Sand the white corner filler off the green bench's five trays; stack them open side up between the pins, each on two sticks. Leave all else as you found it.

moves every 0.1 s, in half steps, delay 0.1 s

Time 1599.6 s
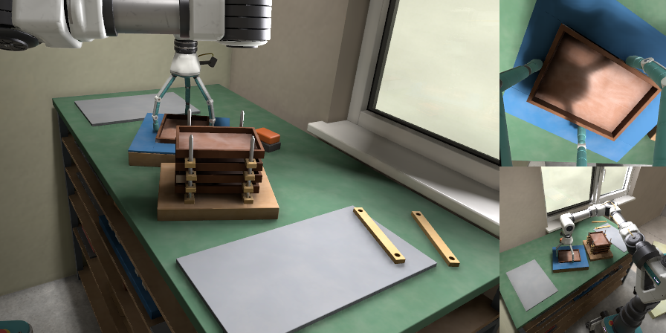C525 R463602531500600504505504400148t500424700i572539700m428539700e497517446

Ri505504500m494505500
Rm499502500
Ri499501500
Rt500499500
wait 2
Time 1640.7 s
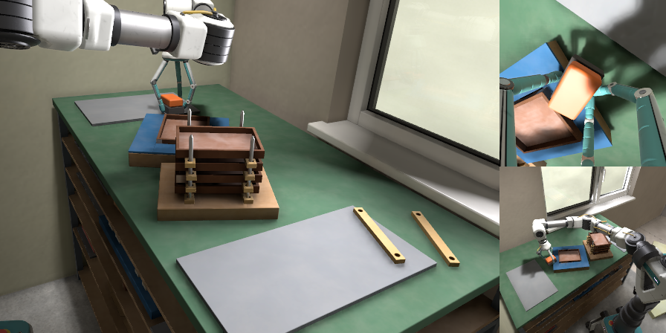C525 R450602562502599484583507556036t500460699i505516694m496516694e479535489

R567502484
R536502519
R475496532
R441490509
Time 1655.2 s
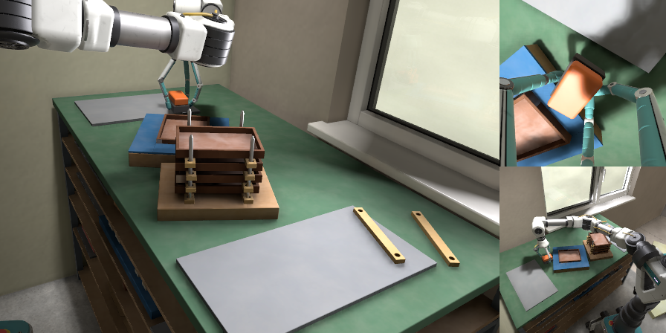C525 R456602569498600491586506550036t500459699i505516694m496516694e479536489

R498496498502502500500
hold
hold
hold
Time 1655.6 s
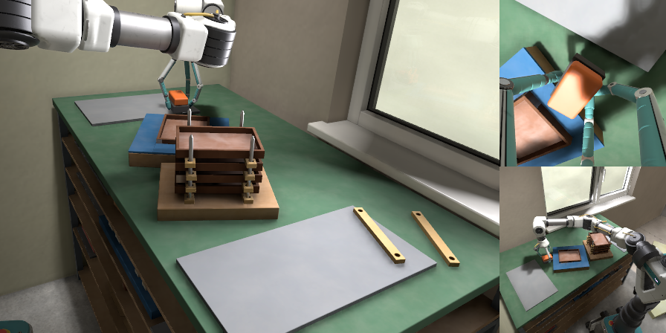C525 R455602569497600492587506548036t500459699i505516694m496516694e480536488

R492496481491488495500
R487496467485476491500
R482496461481470488500
R485496463483472489500
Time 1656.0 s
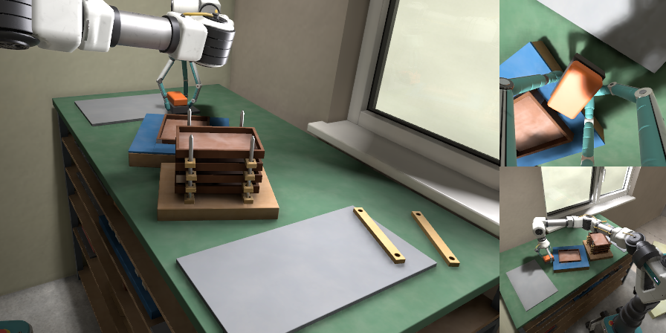C525 R455602566501599488584506555036t500459699i505516694m496516694e479536489

R486496461487482493500
R492496459
R515500467
R534504481
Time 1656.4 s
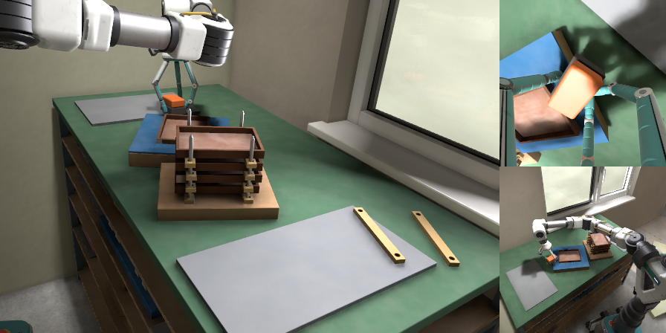C525 R453602560506598481578507562036t500459699i505516694m496516694e479536489

R518500504
R491496517
R472492506
R475492488
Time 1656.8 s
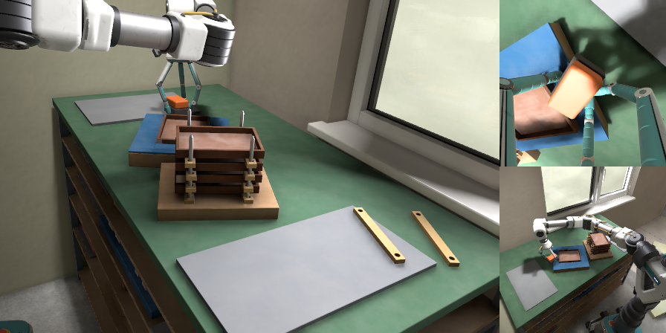C525 R456603560506598481578507562036t500459699i505516694m496516694e479535488

R506498477
R535502483
R518500504
R491496517
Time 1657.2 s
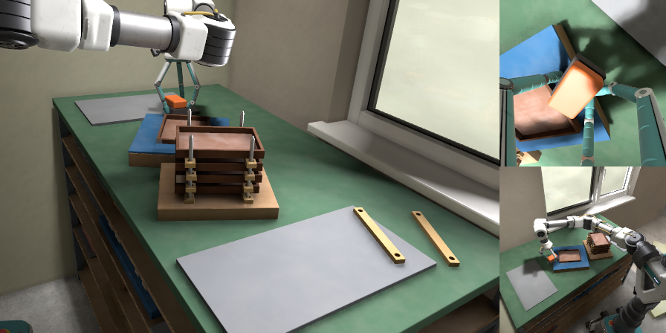C525 R456603559506598482578507562036t500459699i505516694m496516694e480535487

R472492506
R475492488
R506498477
R532502481
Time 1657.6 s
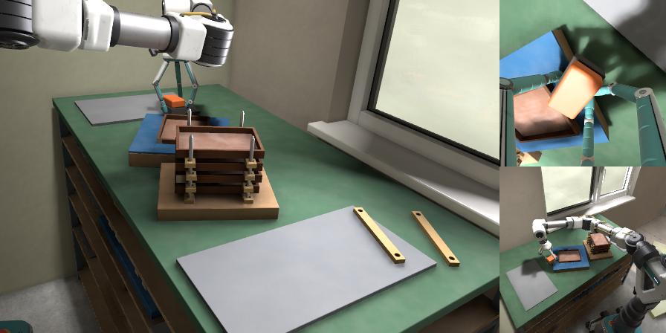C525 R454602560506598481578507562036t500459699i505516694m496516694e479536489

R518500504
R491496517
R472492506500498498500
R475492488
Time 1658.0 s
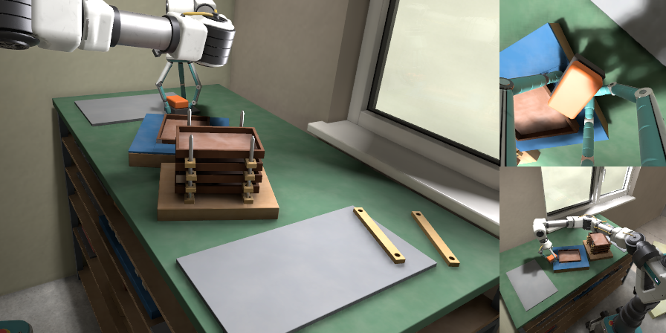C525 R456603560506598481578507562036t500459699i505516694m496516694e479536488

R506498477t500537490m506481495
R537502483502502502500
R531502515509512505500
R514498539515524511500
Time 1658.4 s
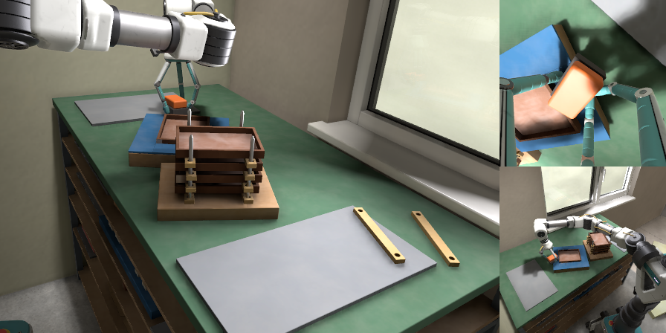C525 R456603559506598482578506562036t500460699i505516694m496516694e480535487

R495492553519528512500
R486492549517526511500
R489492533511518507500
Ri492473491
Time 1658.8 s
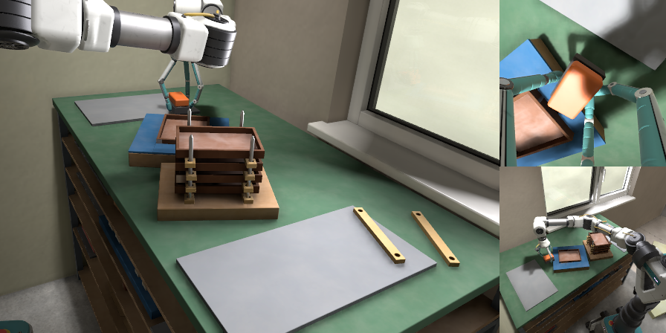C525 R456602567498600491586507551036t500460699i505516694m496516694e480536487

hold
R498496500502500500500
hold
hold
R502496482491488495500
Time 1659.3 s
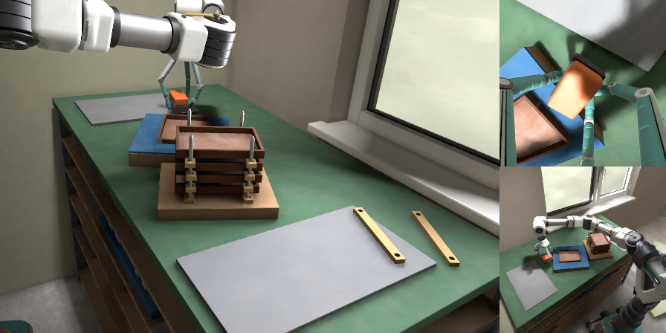C525 R456602569497600492587507549036t500459699i505516694m496516694e480536488

R505498469485476489500
R505496465481470488500
R503496468483472489500
R499496464487482493500
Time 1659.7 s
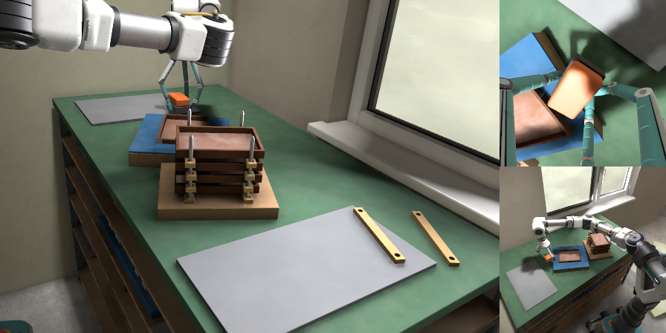C525 R457602565503599485581506558036t500459699i505516694m496516694e479536489

R496496458
R517500464
R536504479500502500500
R525502508506510503500
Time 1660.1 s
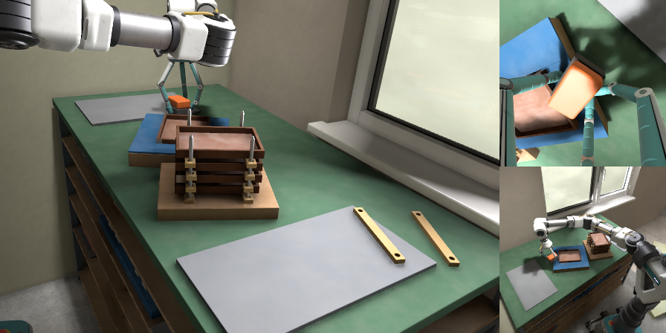C525 R458602559506598482578507563037t500460699i505516694m496516694e480535487

R503500528511520507500m505482496
R476492548517526511500e493502509
R465490555519528512500e491500513
R470490541515522509500
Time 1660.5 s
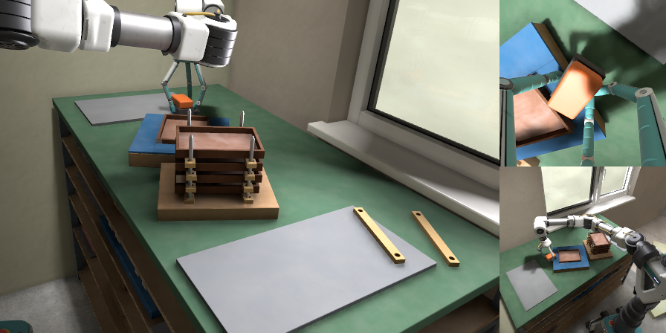C525 R459603565500599487584507554036t500460699i505516694m496516694e481535487

hold
R493494507
hold
hold
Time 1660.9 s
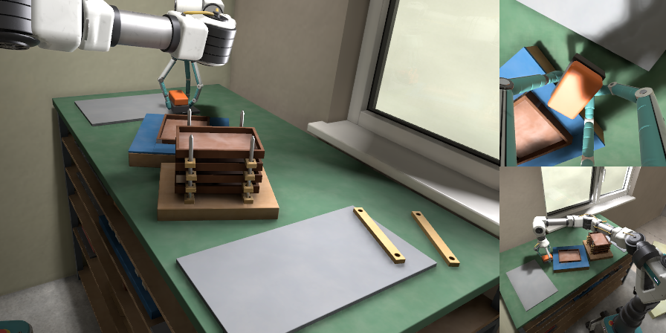C525 R456602569497600492587507548036t500460699i505516694m496516694e480535488

hold
R500496482493486495500
R503496468485474489500
R505496461481470488500
R503496466481474488500
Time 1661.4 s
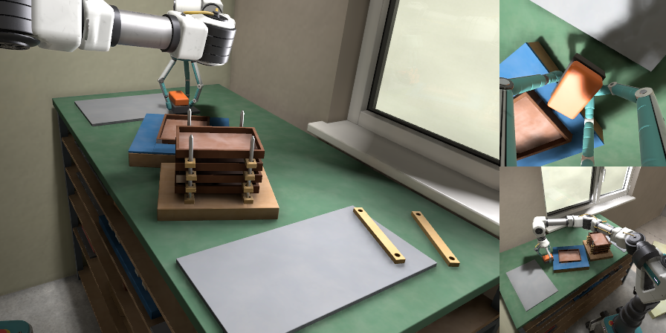C525 R456602567500599489585506553036t500460699i505516694m496516694e479535488

R499496464487482491500
R497496462
R511500467
R526504478500502502500
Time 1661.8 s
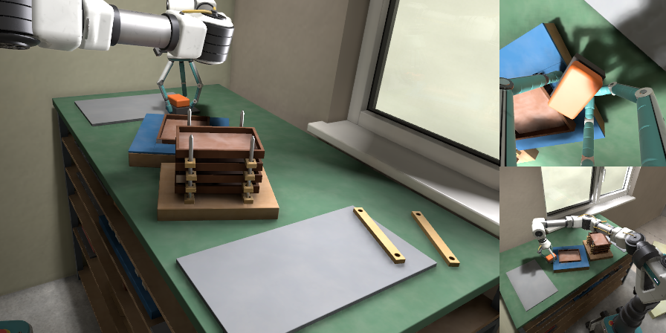C525 R457602561507598481578506562036t500460699i505516694m496516694e479534489

R519502506507510505500
R503500530511520509500
R482492548517526513500
R471490557519530512500
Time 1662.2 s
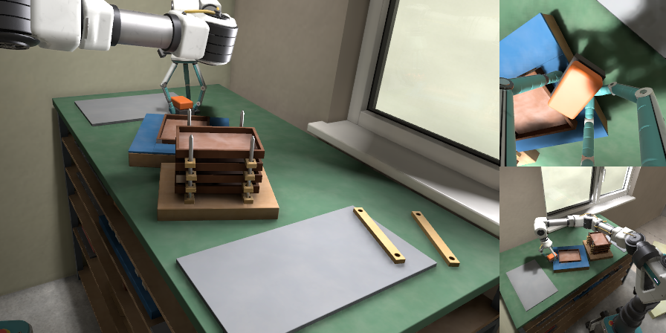C525 R460603561504599483580507559036t500460699i505516694m496516694e481534487

R478492542515522509500
hold
hold
R496494498
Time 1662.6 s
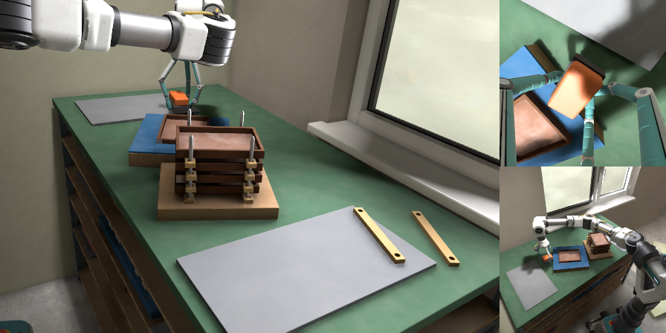C525 R456602569497600491587507548036t500460699i505516694m496516694e480535488

R496494498502500500500
hold
hold
R493486487500496500500
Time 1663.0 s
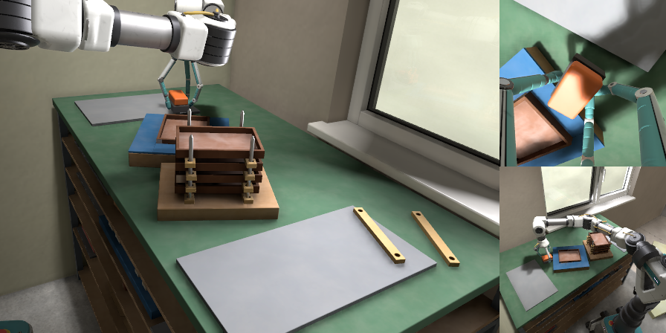C525 R455602569497600492587507548036t500460699i505516694m496516694e480535488

R486476473500488498500
R474468452502478498500
R462466435502470496500
R451474420502464496500
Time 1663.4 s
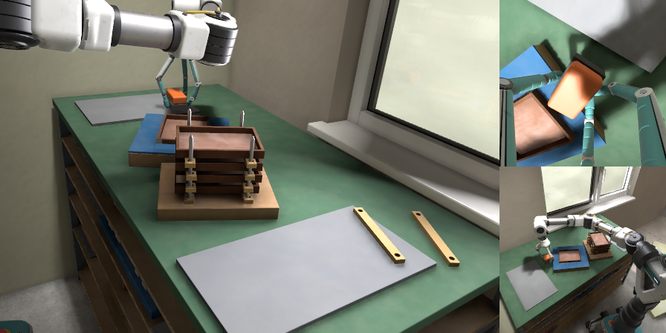C525 R454600566498600493585506553036t500460699i505516694m496516694e481534486

R442484413500460496500
R437492407500458498500
R437496405500456498500
R439498405500456496500
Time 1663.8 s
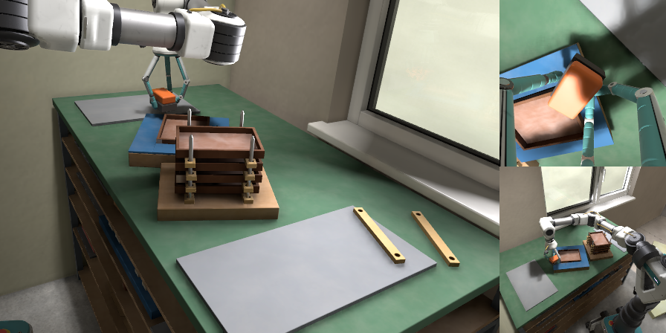C525 R445597553502600494571503570036t500460699i505516694m496516694e486532479

R443502405502456496500
R456512412500460496500
R471520420500464498500
R488524439500472498500
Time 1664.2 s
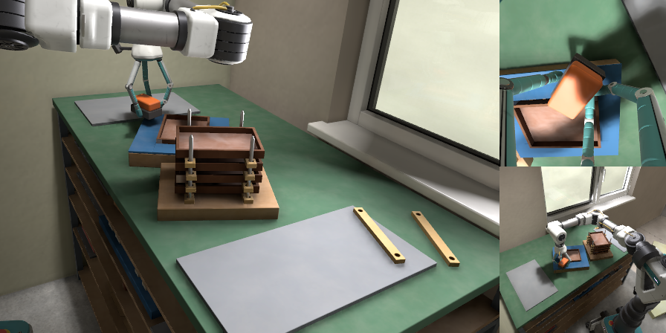C525 R437598538506600496552500585036t500460699i505516694m496516694e489530473

R500524456500480500500
R504516474500488500500
hold
R499502494498498500500
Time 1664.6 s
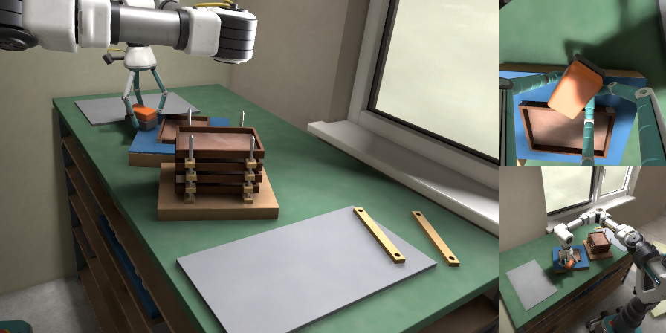C525 R436602530507600497540500592036t500460699i505516694m496516694e491528467

hold
hold
hold
R493496533497504492500
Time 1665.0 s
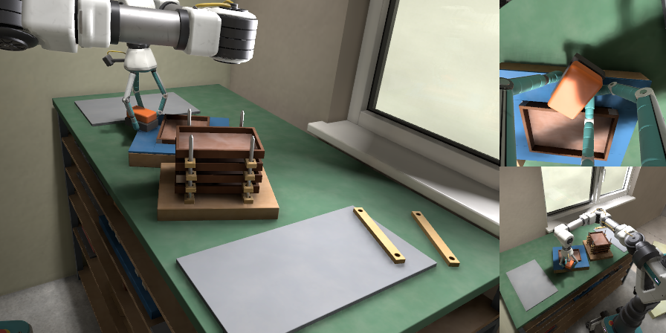C525 R436603529507600496539501592036t500460699i505516694m496516694e491529467

R488496567495508484500
R483496598492510479500
R485496602492512477500
R505494576494508482500
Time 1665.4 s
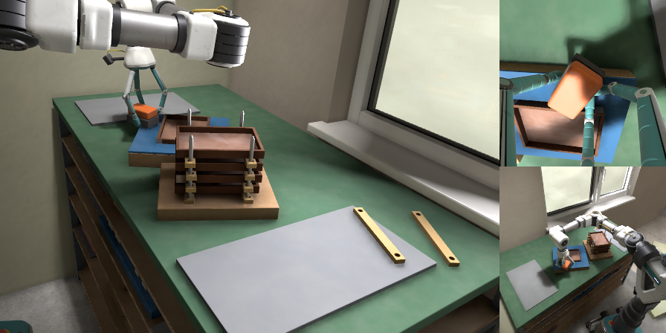C525 R435603538513599493542501591036t500460699i505516694m496516694e486534478

R524494540
R529500485
R517504448502500498500
R493502468i490473491m502483497
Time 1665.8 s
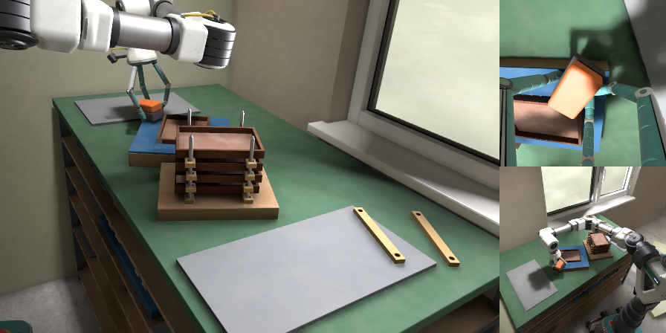C525 R438602547520597490545500589036t500459699i507516694m497516694e481536486

R477496510i487473490m499483497e486500521
R487492537
R509492531t500536491i487481493m509481493
R521498484
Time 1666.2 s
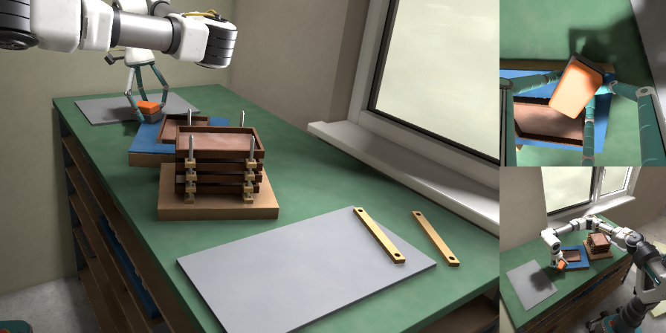C525 R436603546521597490545500589036t500459699i507516694m497516694e480536487

R515502446
R491500467
R475494508i484480491m504479495
R485492537
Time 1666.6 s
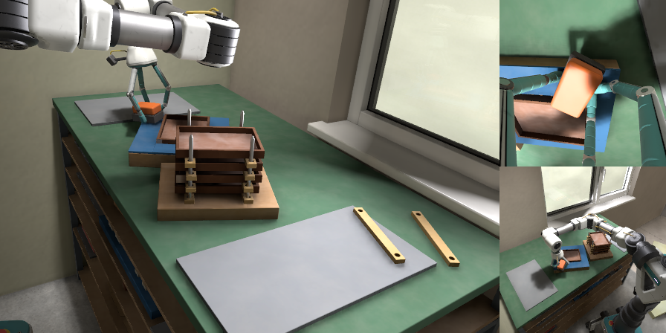C525 R438603543521597490545499589037t500460698i509516694m500517693e483535483

R507494532
R521498484
R517502448
R489500467
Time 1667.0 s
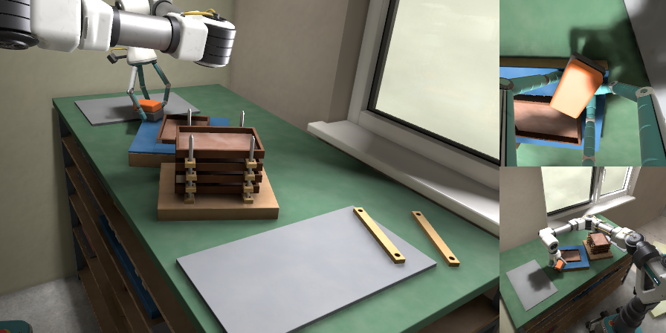C525 R438602547520597490545500589037t500460698i507516694m499517693e481535486

R475496508
R485492537
R507494532
R521498484
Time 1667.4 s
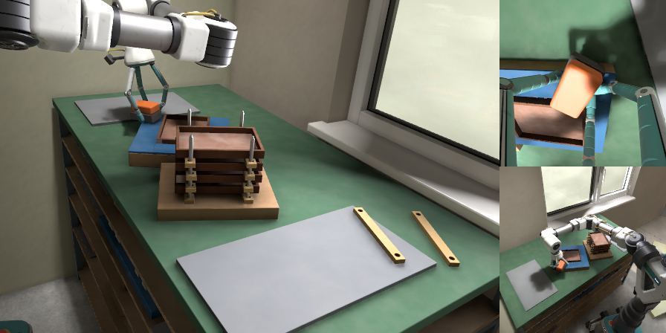C525 R436603546520597490545500589037t500460698i507516694m498517693e481536487

R517502448
R489500469
R475494510
R485492537
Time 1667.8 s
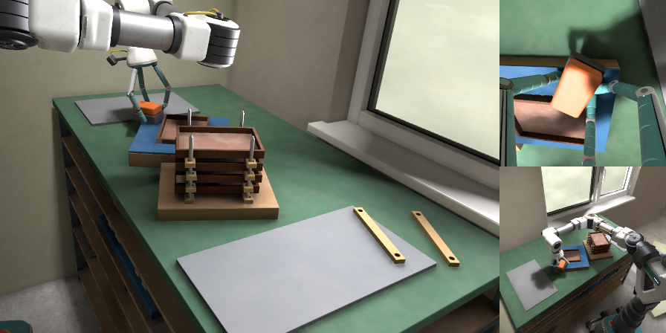C525 R438603543521597491545499589037t500460699i508516694m499517693e483535483

R507494532
R521498484
R517502448
R491500469
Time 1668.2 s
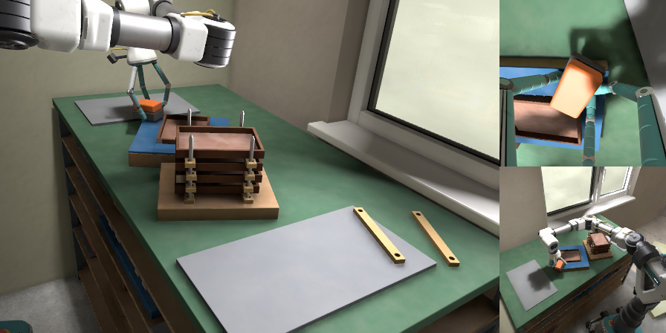C525 R438603547521597490545500589037t500460698i507516694m498517693e481536486

R477494510i484481491m504479495
R485492537
R505494532m507478494
R517498492
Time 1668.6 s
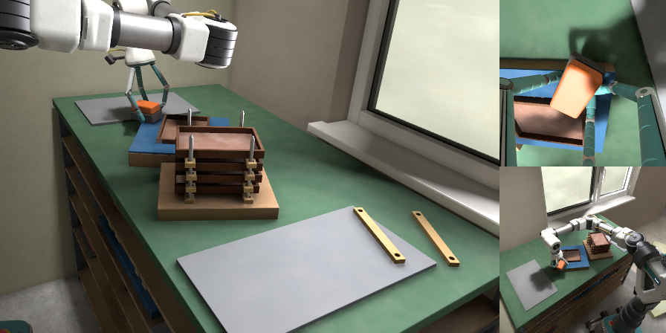C525 R436603546520597490545500589037t500460698i507516694m498517693e481536487

R517502460
R492500475
R476494504i483481491m504478495
R486492527
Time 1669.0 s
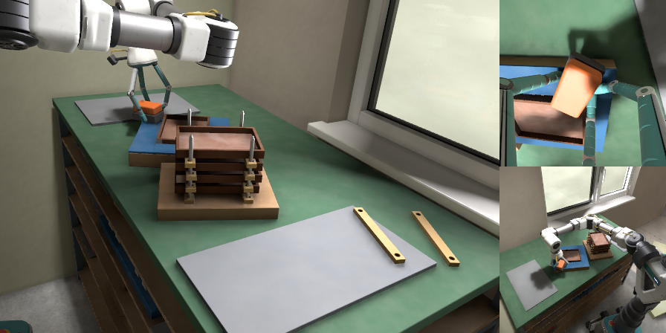C525 R438603544520597491545499589037t500460699i508516694m499517693e482536484

R504492524i486481491m506478494
R519498488
R517502460
R492500475
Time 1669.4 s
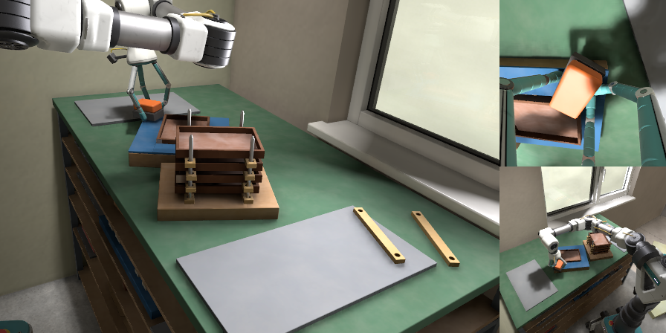C525 R438602547521597490545500589037t500460698i506516694m498517693e481536486

R476496504
R486492527
R504494526
R519498488
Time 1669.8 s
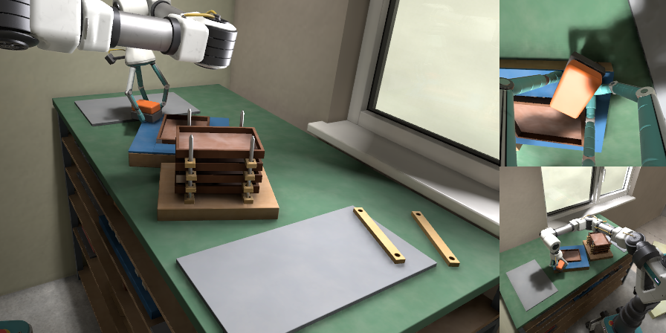C525 R436603546520597490545500589037t500460698i507516694m498517693e480536487

R516502458
R492500473
R476496504i483482491m503478495
R484492528
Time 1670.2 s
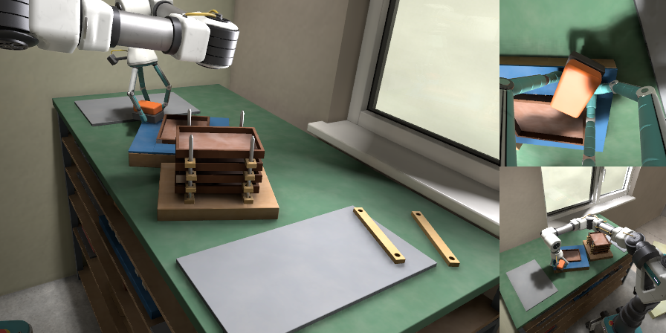C525 R438603544520597491545499589037t500460698i508516694m499517693e482536484

R504494526i486481492m506477494
R519498490
R517502460
R492500475
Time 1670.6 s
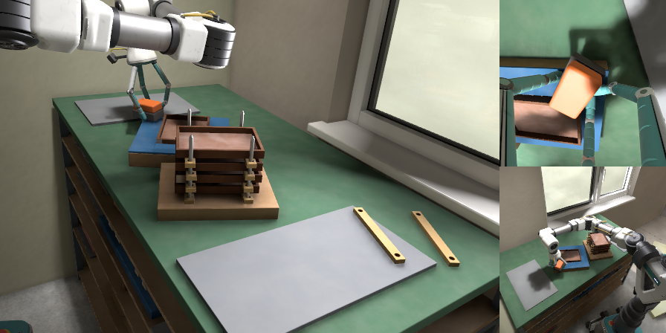C525 R438602547521597490545500589037t500460698i506516694m497517693e481536486

R476496504i485482492m504478495
R486492527
R504494524i487482492m507478494
R519498488
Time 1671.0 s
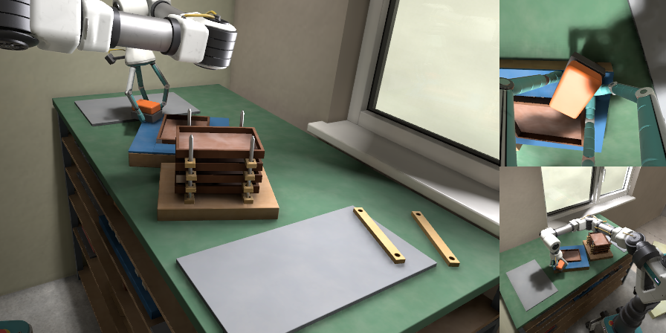C525 R436603546520597490545500589037t500460698i506516694m497517693e480537487

R516502456
R490502455
R471500464500500500500i484481491m504477495
R473494462503496508500
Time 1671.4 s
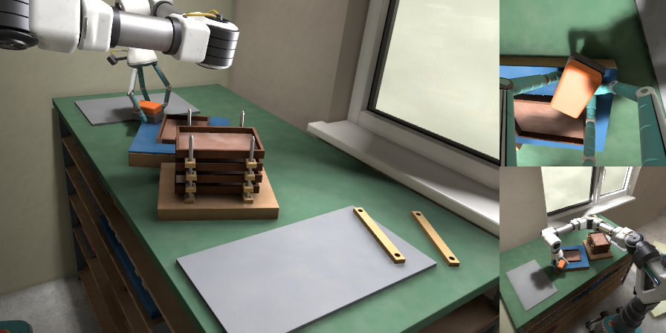C525 R438603543521597490545499589037t500460698i507516694m498517693e482536484

R487492447505492516500i486481492m507477494
R506492429508490521500
R513492425508490523500
R509494447506492518500
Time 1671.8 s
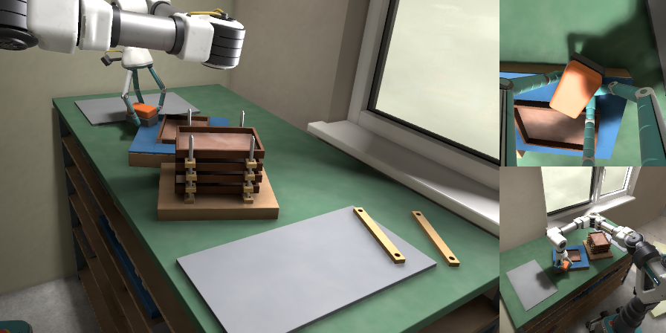C525 R435603536515599494542500591037t500460698i506516694m497517693e487534477

hold
R499496488
hold
hold
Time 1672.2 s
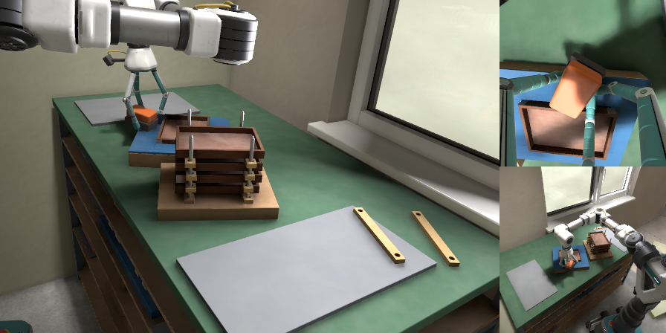C525 R436602530507600497539500592037t500460698i506516694m497517693e491529467

hold
R495498533495508488500
R490498567492516479500e452540595
R485498596487522471500e429548629
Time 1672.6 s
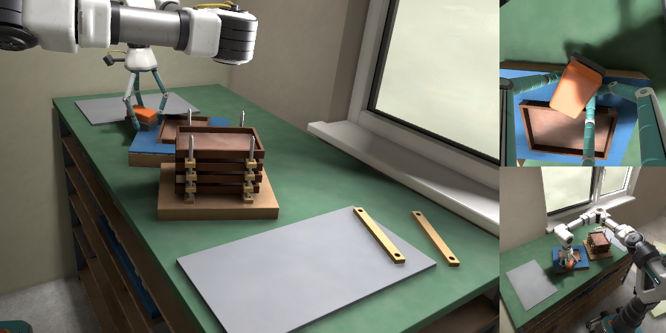C525 R437602530508600496539501592037t500460698i506516694m497517693e491530468

R487498600487524469500
R505494574492518477500
R522494540
R529500485499504494500
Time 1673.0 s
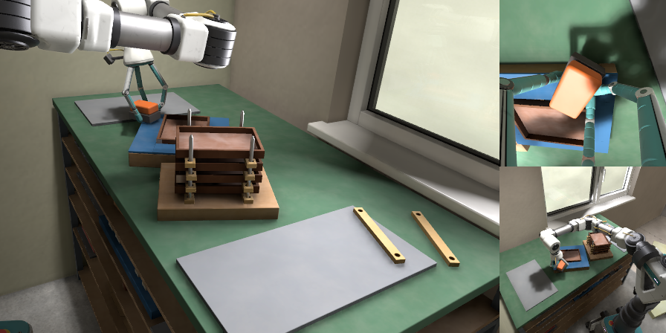C525 R436603545522597487551500586037t500460698i506516694m497517693e479537488

R517504448
R495502466m504478496
R479496508
R489492537
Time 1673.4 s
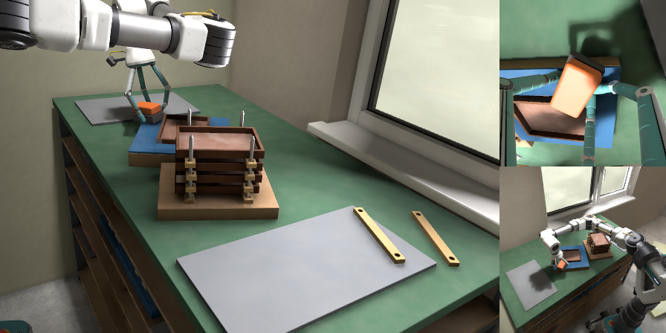C525 R438603542524596486552499586036t500460699i507516694m499516693e481536486

R509494531i487481492m507477494
R521498484
R515502446
R495500466i485482491m503478495
